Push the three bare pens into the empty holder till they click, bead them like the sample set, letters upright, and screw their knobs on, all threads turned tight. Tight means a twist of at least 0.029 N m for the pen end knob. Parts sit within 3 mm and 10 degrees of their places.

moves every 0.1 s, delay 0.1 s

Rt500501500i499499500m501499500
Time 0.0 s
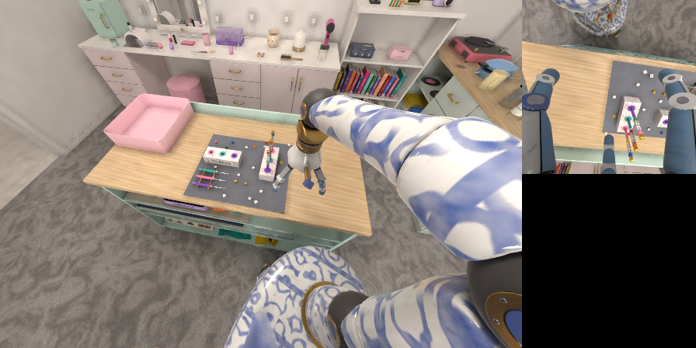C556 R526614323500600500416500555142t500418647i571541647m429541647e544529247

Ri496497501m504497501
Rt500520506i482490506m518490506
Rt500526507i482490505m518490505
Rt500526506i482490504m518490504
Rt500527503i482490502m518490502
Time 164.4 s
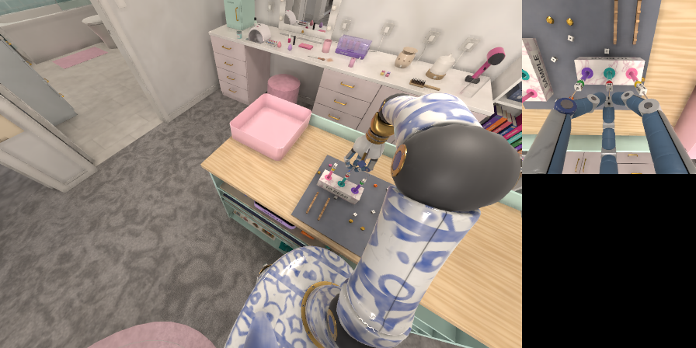C556 R585632348502600502456499590011t500486647i512507647m489506646e550539278

R500519500
R500516500
R500511500
R500505500
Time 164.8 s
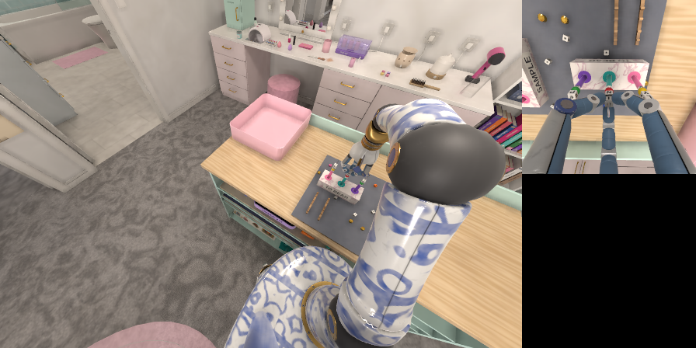C556 R585638348502600502456499590011t500486647i512507647m489506646e550541281

hold
hold
Rt500503499i497498499m502499500
Rt500501500i499500500m501500500
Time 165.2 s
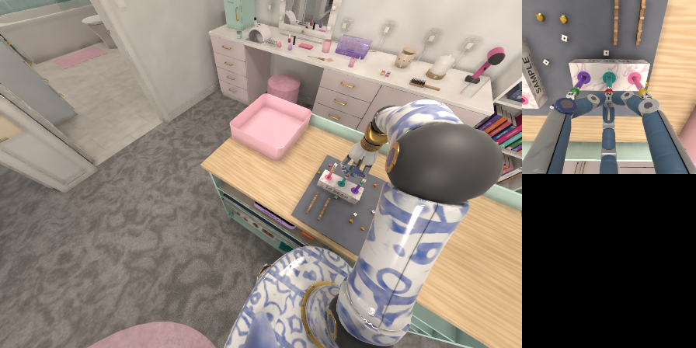C556 R585640348502600503456499590011t500486647i511506647m489506646e550541281

Rt500499500i501500500m499500500
Rt500498500i502501500m498501500
Rt500497499
Rt500497500i503501500m497502500
Ri503502500
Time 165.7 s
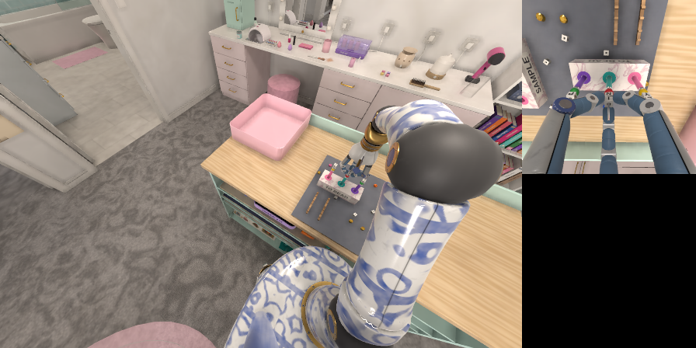C556 R585640348502600503456499590015t500484647i513508647m487507646e550541281

Rt500499500
Ri501501499m499501500
hold
R500497500
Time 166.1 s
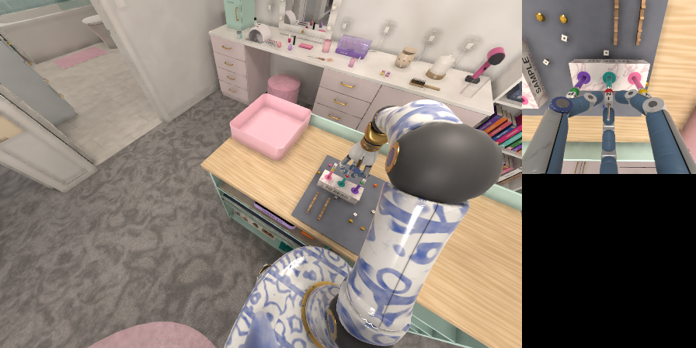C556 R585640348502600503456499590020t500482647i516509647m485508646e550541281

R500492500
R500484498500499500500
R499475496500497500500
R495471491500493499500
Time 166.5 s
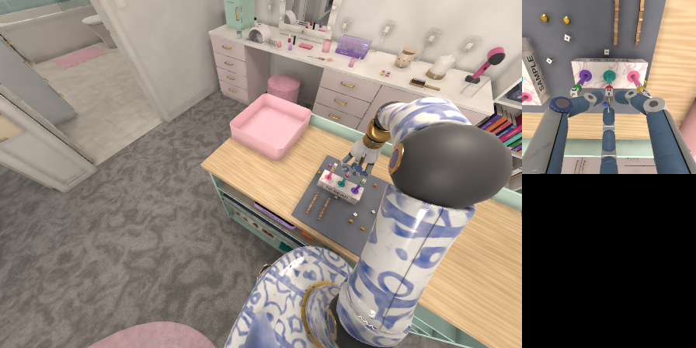C556 R585635348502600503455499589020t500482646i516509646m484509646e550540280

R492472485500488499500
R489484479500482499500
R488502477500476498500
R489522480501472497500
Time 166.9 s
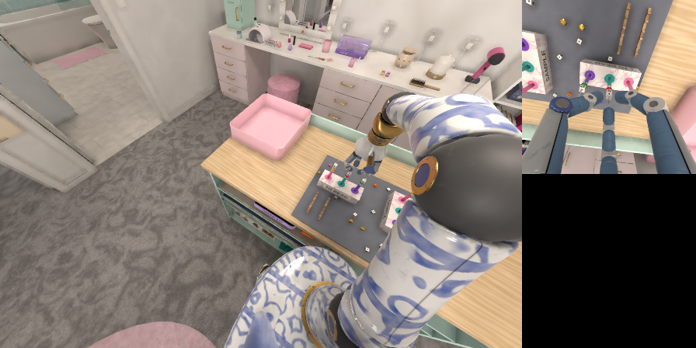C556 R582626342503600504441499581020t500482646i516509646m484509646e549535270

R493538485501471497500
R496550490500470497500
R497555493500470497500
R497552495500472497500e502510522
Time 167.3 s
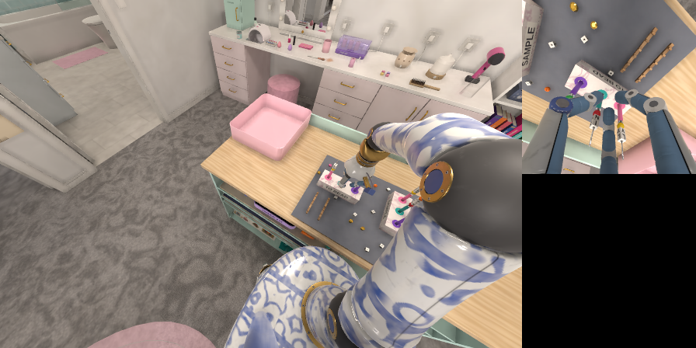C556 R579640336505600507413501549020t500482646i516509646m484509646e550534268

R498546495500475497500
R498536496501481497500
R499525497501487498500
R499514498500492499500
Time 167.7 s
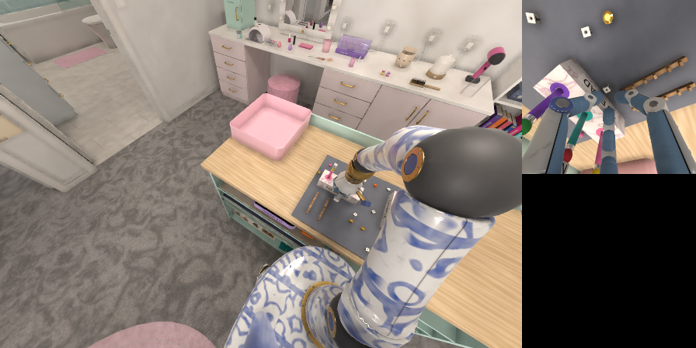C556 R578661333507599510401505514020t500482646i516509646m484509646e552538276

hold
hold
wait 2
Rt500499500i493496500m499501500
hold
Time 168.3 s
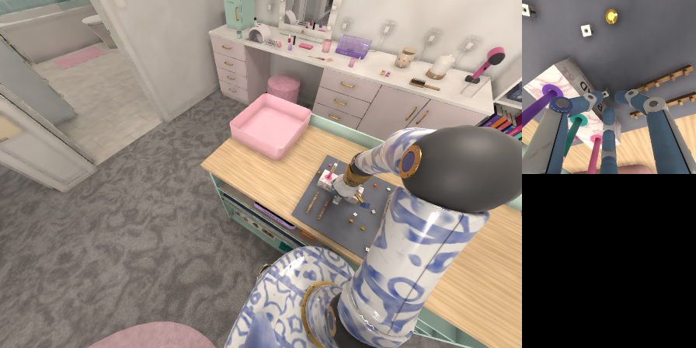C556 R578663333507599510401506509020t500482646i516509646m484509646e553539278

hold
hold
hold
hold
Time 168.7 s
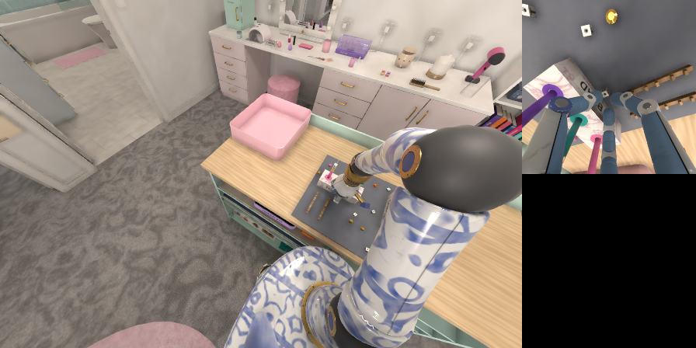C556 R578663333507599510401506509016t500481646i509505646m484509646e553539278

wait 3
R500504500
R500508501
R500512502500501500500
R500514502
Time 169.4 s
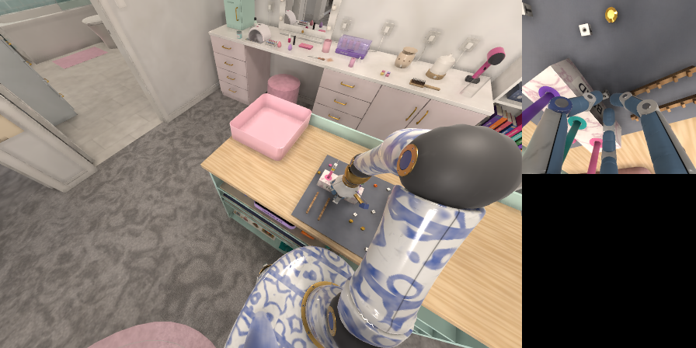C556 R578666334507599510401506509016t500481646i509505646m484510646e553540279

R500514501
R501510500
R501507500
R500504500
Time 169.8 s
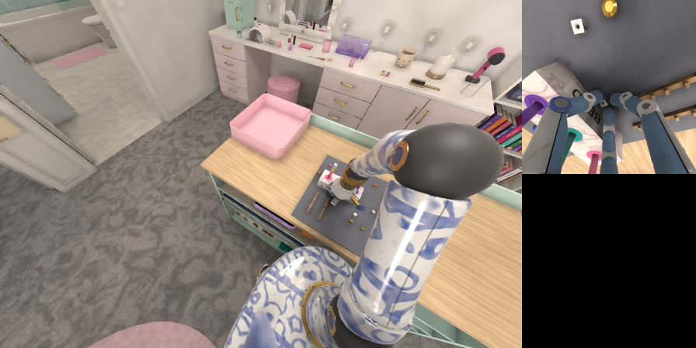C556 R578671334507599510401506510016t500481646i509505646m483510646e554543283

hold
R500500500
hold
hold
Rt500503500i498499500m502499500
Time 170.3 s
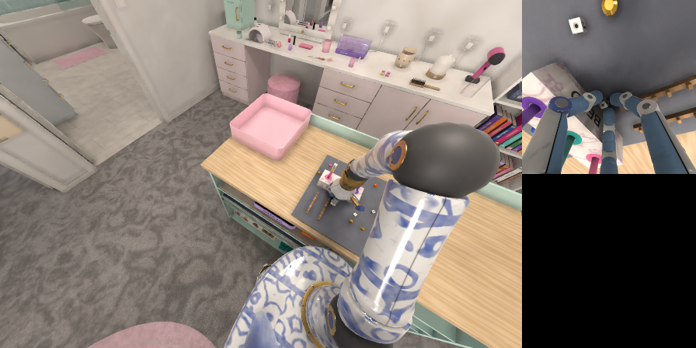C556 R578672334507599510401506510016t500481646i509505646m484510646e554543284

Rt500505500i496498500m504498500
hold
R500500500t500505500i496497500m504498500
Rt500505500m504497500
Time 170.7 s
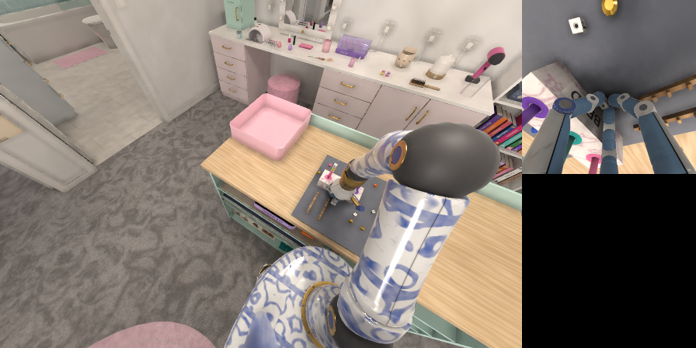C556 R578672334507599510401506510010t500485647i506504647m486508647e554543284

Rt500502499i498499499m502498499
Rm502498498
hold
hold
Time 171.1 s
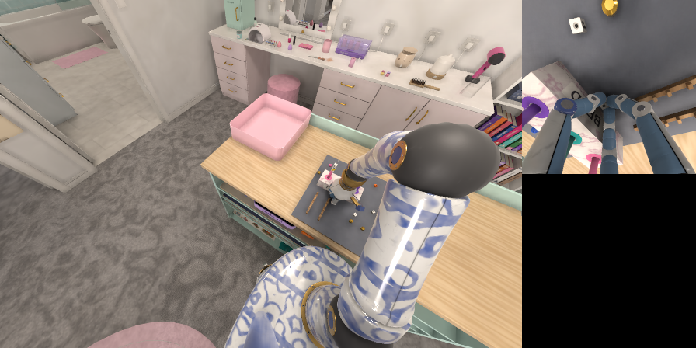C556 R578672334507599510401506510006t500486647i504502646m487508647e554543284

R501500500
hold
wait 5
R500499500
R500498499
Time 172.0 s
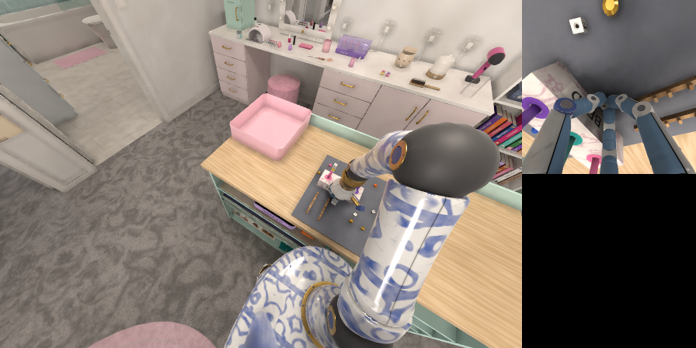C556 R578672334507599510401506510006t500486646i504502646m487508646e554544284

R501498497
R503498494
R503499491
R502499489
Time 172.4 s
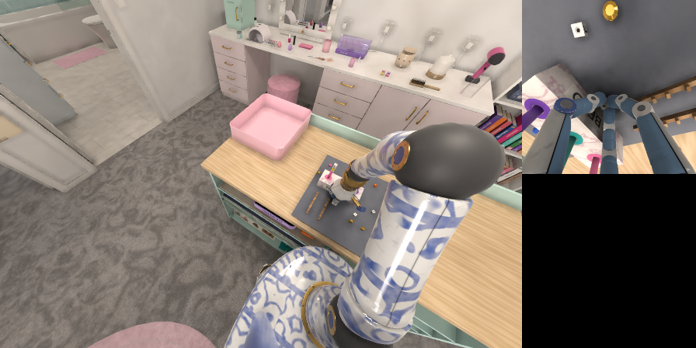C556 R579671333507599510401506510006t500486646i504502646m487508646e555543283

R501500488
R501500488
R500500491
R500501494
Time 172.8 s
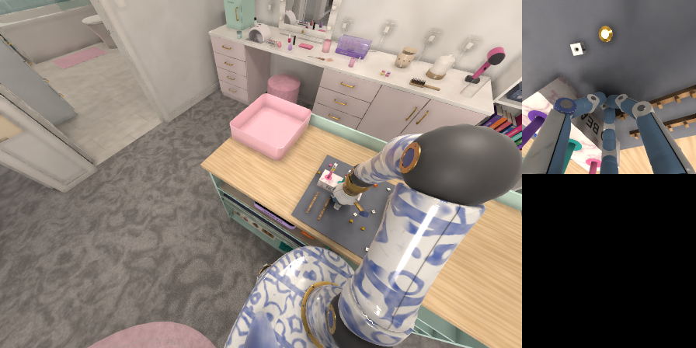C556 R579671328507599510401506510006t500486646i504502646m487508646e555541281

R500502497
R500502499
hold
hold
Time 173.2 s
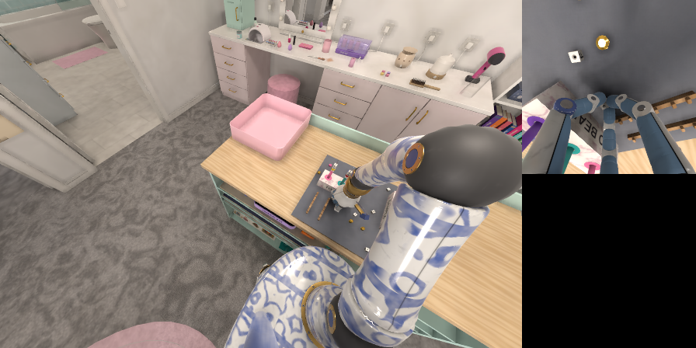C556 R579672327507599510401506510006t500486646i504502646m487508646e556541280

hold
Rt500501500m501499500
Rt500501500m501500500
Rt500499500i501501500m499500500
Rt500498500i502501500m498501500
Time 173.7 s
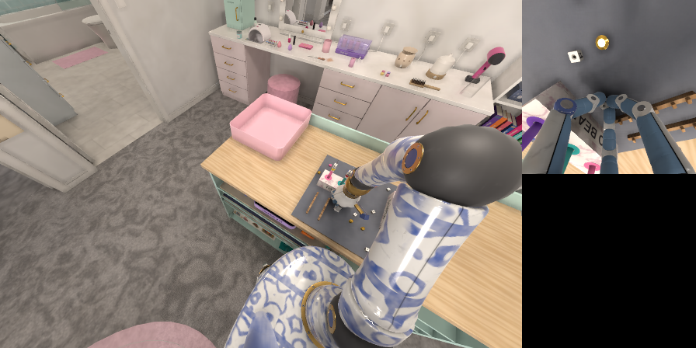C556 R579672327507599510401506510007t500486647i504502646m487508647e556541280

Rt500497500i503502500
Rt500497500i503502500m497502500
Rt500493500i511506501m494503500
Rt500495500i512507501m495502500
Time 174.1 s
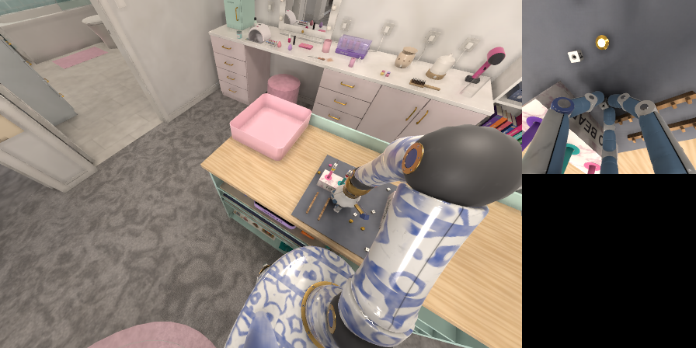C556 R579672327507599510401506510013t500483647i507504646m485510647e556541280

Rt500497500m498501500
hold
Ri505502501
R501500501498499501500i504502501
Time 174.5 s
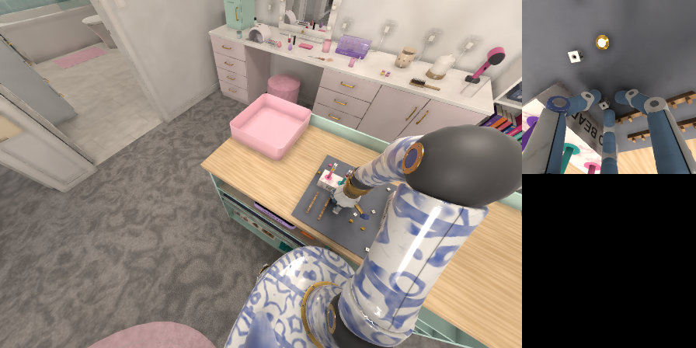C556 R579672327507599510401506510025t500478647i516509646m481511647e556541280

R502499503496498503500i504502501
R503498505494496504500i504502501
R504498505494496504500i501501500
R503499503495497503500i499500500
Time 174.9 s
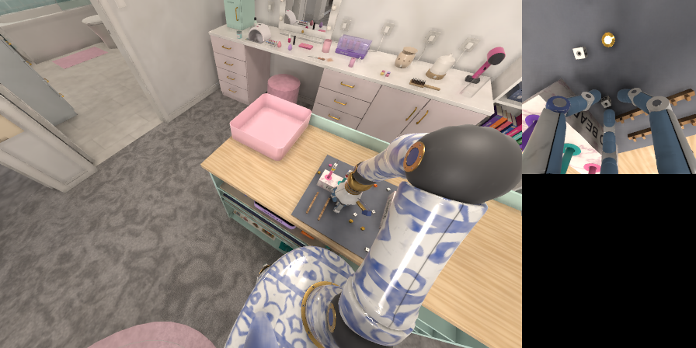C556 R580671328503600504400502506028t500478647i520511647m482511646e557542282

R502499502497498502500
Ri499499500
hold
hold
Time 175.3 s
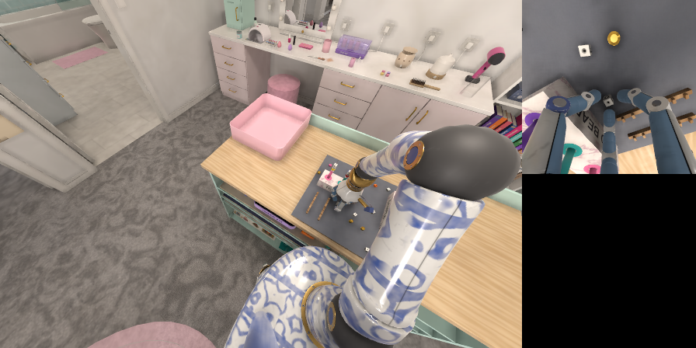C556 R581671329500600500400500503027t500478647i519511647m482511646e559544283

R500501500
hold
R500501501
R500501501
R500501500
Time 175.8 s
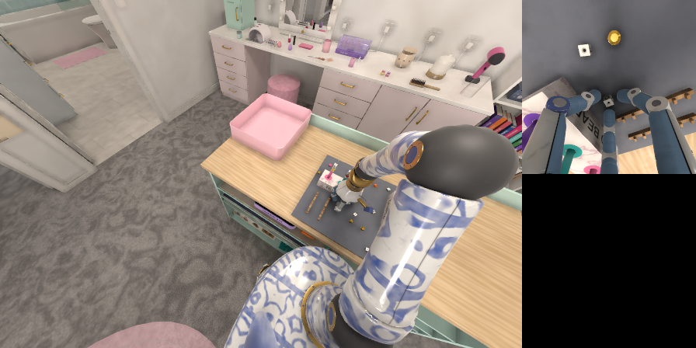C556 R581671329500600500400500503027t500478647i519511647m482511646e559544284

hold
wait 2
Rt500505500i495497500m504497500
hold
Rt500505500m504497500
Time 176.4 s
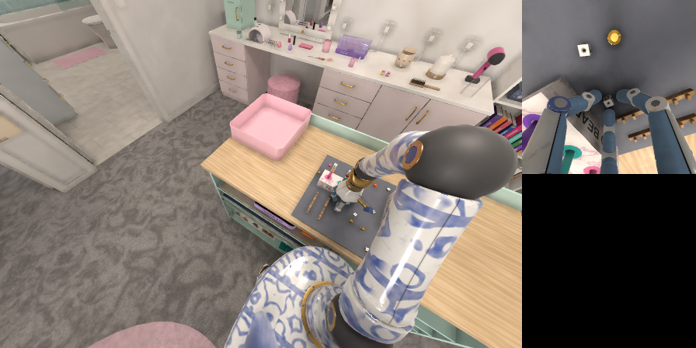C556 R581672329500600500400500503023t500481647i517510647m483510647e560544284

Rt500505500i495497500m504497500
Rt500505500i495497500m504498500
Rt500505500i495497500m504498500
Rt500500499i495497500m500500499
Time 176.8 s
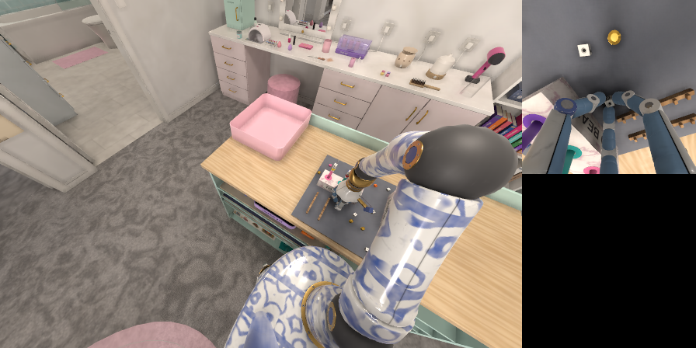C556 R581672329500600500400500503013t500486647i512507647m487508647e559544284

Rt500502499i498499499m502499499
R500501500
R500503500m502498499
R500503500
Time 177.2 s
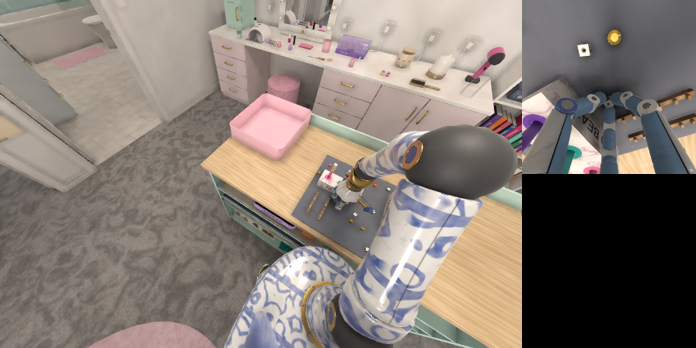C556 R581672329500600500400500503011t500486647i510506647m487508647e560544284

hold
hold
R500499500t500504498i496498497m505496497
R500495500t500506497i494497496m507495496
R500487500t500505498i495497498m506495497
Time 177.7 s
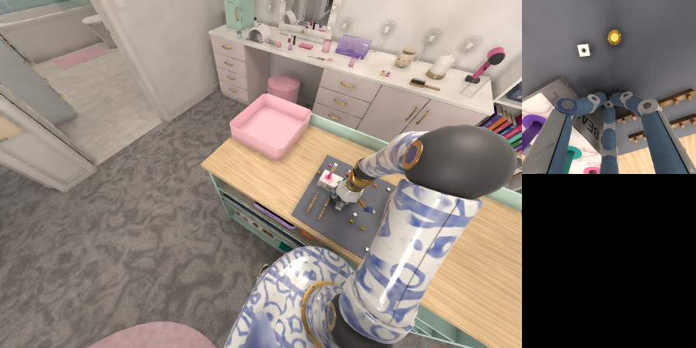C556 R581672329500600500400500503010t500487647i510506646m487508646e560544284

R501479501t500504498i497499499m505496498
R503470502
R505462503
R508455504500501500500m506495497
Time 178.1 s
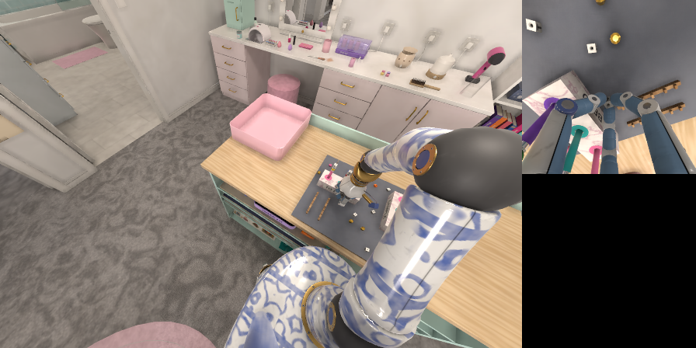C556 R581662329500600500400500503010t500487646i509506646m488508647e558541279

R510452506t500505498i496498498e493488480
R512449507m507494496e494490482
R513450508500500500500t500506498i495497498
R517453510
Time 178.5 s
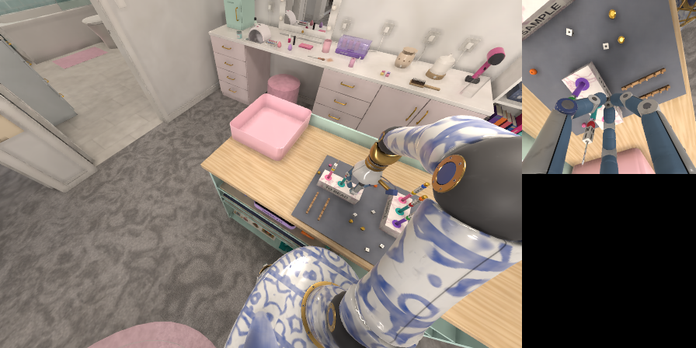C556 R586641332500600500400500504009t500487647i509506646m488508647e556536270

R520460512500501500500t500506497
R522472513
R521483512
R517492510t500505498i497499498
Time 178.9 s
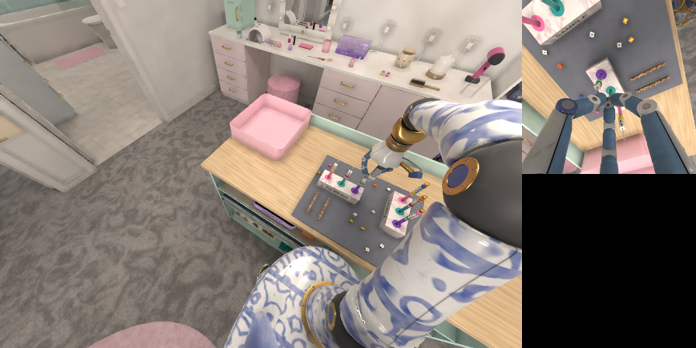C556 R594626337500600501400500505009t500487647i509505646m488508647e557535268

R512499507t500504498i498499498m505495497
R505502503
R502502501
R500501500
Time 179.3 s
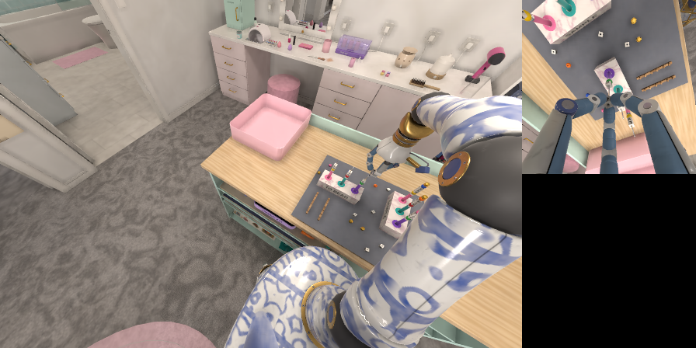C556 R598626339500600501400500505010t500487647i510506646m488508647e559537272

R500501500
hold
hold
R500502500
R500504500500499500500
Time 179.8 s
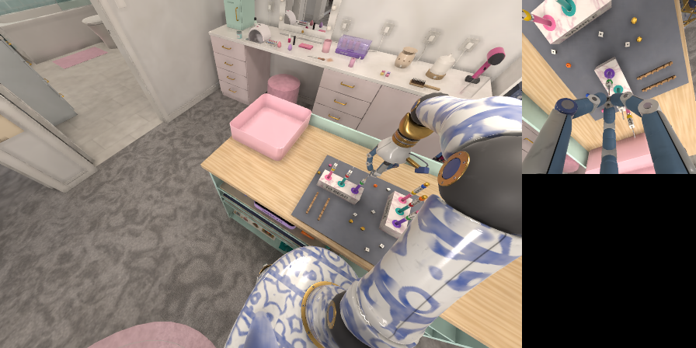C556 R598626339500600501400500505010t500487647i510506646m488508647e559537272

R499506501500497500500
R499507501500497500500
R500508501
R500508500
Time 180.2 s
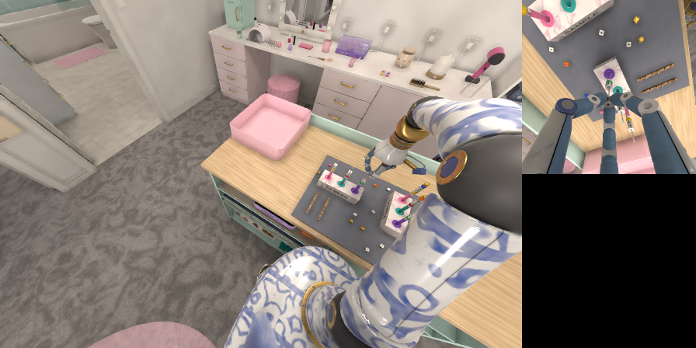C556 R598629339500600501400500502010t500487647i510506646m488508647e560537273

R500510500
R500513500
R500517500
R500519500
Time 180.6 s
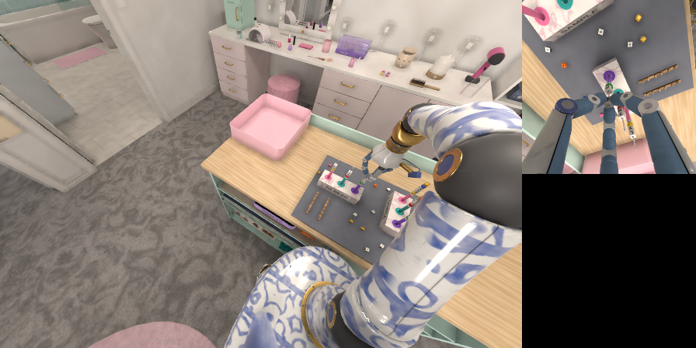C556 R598633340500600501400500502010t500487647i510506646m488508647e560538274

R500516499
R500510500
R499505500
hold
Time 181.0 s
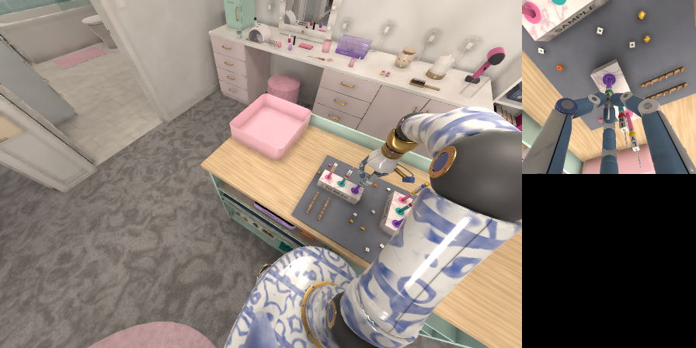C556 R598640340500600501400500502010t500487647i510506646m488508647e561540276

R500500500500499500500
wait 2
Rt500504498i498499499m504496497
Rt500501500i499500500m501499500
Rt500499500i501500500m499500500
